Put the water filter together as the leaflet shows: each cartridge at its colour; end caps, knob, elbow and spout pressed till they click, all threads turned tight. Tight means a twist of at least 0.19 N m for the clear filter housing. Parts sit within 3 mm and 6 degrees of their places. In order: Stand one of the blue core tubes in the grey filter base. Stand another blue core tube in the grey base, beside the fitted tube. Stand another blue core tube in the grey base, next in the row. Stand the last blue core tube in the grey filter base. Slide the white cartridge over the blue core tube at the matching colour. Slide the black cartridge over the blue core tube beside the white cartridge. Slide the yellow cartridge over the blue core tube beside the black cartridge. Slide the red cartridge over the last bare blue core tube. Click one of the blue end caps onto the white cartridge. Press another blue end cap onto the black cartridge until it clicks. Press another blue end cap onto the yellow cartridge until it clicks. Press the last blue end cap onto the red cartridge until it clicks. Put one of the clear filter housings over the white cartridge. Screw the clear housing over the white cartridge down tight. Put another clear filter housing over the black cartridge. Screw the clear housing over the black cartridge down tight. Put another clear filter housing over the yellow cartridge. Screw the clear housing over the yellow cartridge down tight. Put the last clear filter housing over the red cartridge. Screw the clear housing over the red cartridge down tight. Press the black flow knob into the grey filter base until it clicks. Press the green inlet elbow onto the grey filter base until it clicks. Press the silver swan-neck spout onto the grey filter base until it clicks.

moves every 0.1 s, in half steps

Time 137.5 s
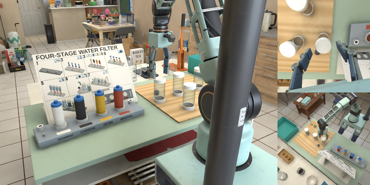C523 R523582497500600500428500431079e535483414

R500502500
R500516502500500498500
R500528502
R502532500
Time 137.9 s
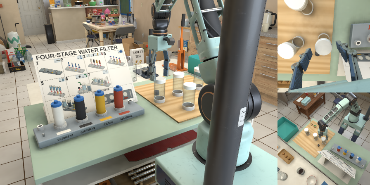C523 R523585497501600500428500431079e534484416

R502530500
R500526500
R498518500
R500510500
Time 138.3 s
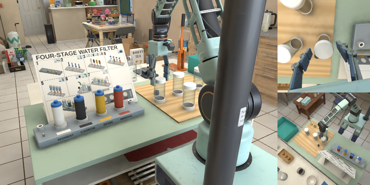C523 R523591497501600500428501431079e534485417

hold
R500500500
R500500500500500500466
hold
R500500500
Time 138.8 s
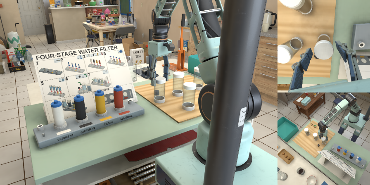C523 R523591497501600500428501431073e534485417

hold
hold
hold
hold
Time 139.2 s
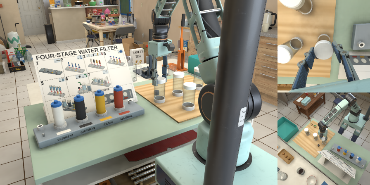C523 R523591497501600500428501431055e534485417

hold
R500474500
R498446498500498500500
R487420492500492500500
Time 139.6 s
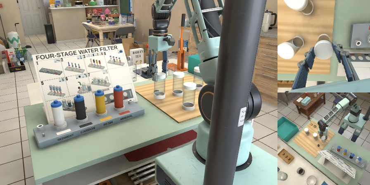C523 R523583497501600500429501430055e535484415

R474408484500482500500
R456412473500470500500
R441426463498460500500
R428440456498452500500
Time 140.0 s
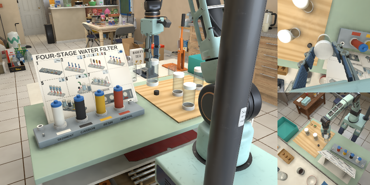C523 R512565490500600500449501414055e535479408

R419448451500446500500
R417460449500444500500
R413464446498440500500
R411472446498438500500
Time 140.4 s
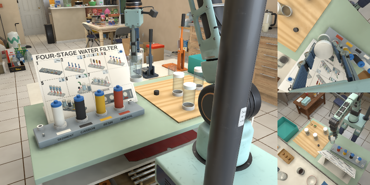C523 R493556479501600500491501400055e534477401

R411478448500440500500
R411482446500440500500
R411486446500440500500
R409488446500438502500
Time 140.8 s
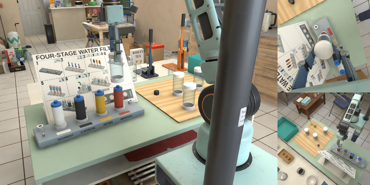C523 R473552467501600501537501407055e530477399

R410490444500438502500
R411492446500440502500
R408496443500438500500
R409500446500440500500
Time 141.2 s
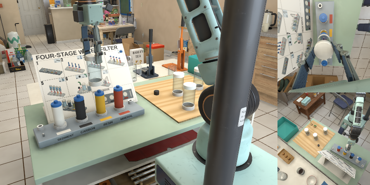C523 R453551454501600501575500434055e524479400

R410502444500438502500
R410504444500438502500
R409506446500438500500
R415508448500442500500
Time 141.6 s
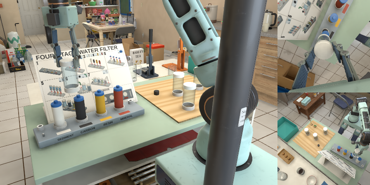C523 R436552443500600501596500471055e513484402

R426510454500450502500
R443512465500460502500
R459514476500474502500
R481510489500488502500
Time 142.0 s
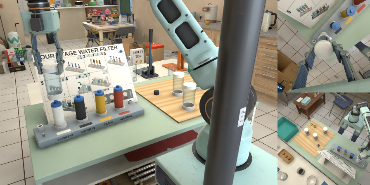C523 R422555435500600501600500502055e505490403

R496502497500496502500
hold
hold
R498510500498500500500
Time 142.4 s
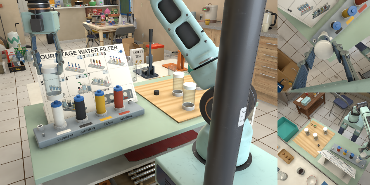C523 R422555435499600501600501503055e505490403

R498520500498500498500
R498526502
R500530502e496502497
R502538500e499500496
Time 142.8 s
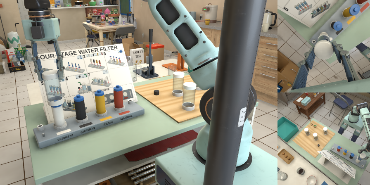C523 R422562435500600500600500503055e504491404

R500546500
R500552500
R500556500
R500552500
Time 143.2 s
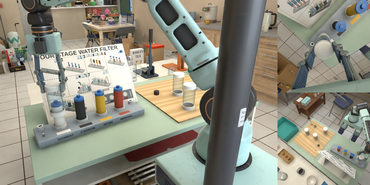C523 R422573435500600500600500503055e503492404

R500548500
R502538500
R502530500
R500518500
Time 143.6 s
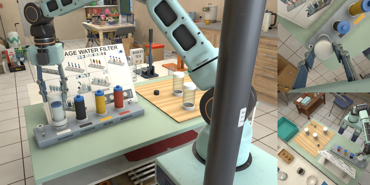C523 R422581435500600500600500503055e503493405

R500514500
R500510500
R500508500
hold
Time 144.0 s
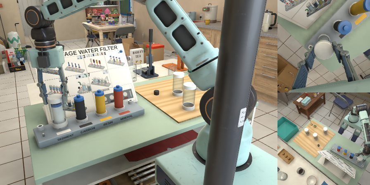C523 R422583435500600500600500503055e502493406

R500502500
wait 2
R500502500498534500500
R500502500498570500500
R500502500500592500500
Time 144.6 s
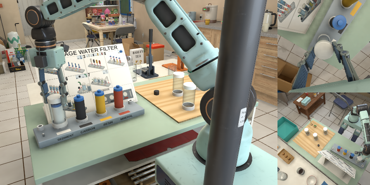C523 R422583435500600500595500469055e502493405

R500502500500606500500
R500502500500610500500
R500502500500610500500
R500502500500612500500
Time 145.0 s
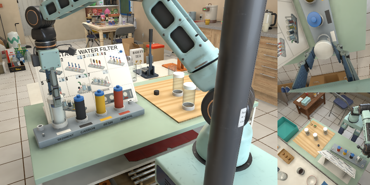C523 R422583435499600500540500409055e500492400

R500504500498612500500
R500504500498612500500
R500504500498612500500
R502504500498614500500
